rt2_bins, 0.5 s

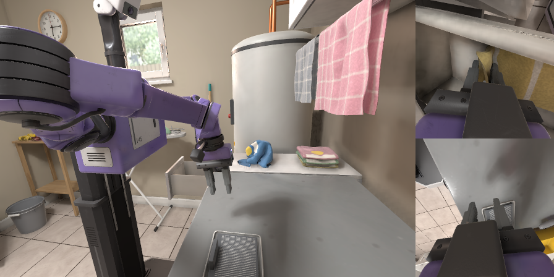R 426 -156 951, 14 -1 -99, 99 -2 14, 36. L 363 288 734, 44 0 -90, -90 2 -44, 26. Base. Camera 508 -629 1222, -22 94 -25, 98 21 -6

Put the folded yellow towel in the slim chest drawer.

0 128 128 128 128 128 128 158 128 128 132 128 128 128 107 128 128 128
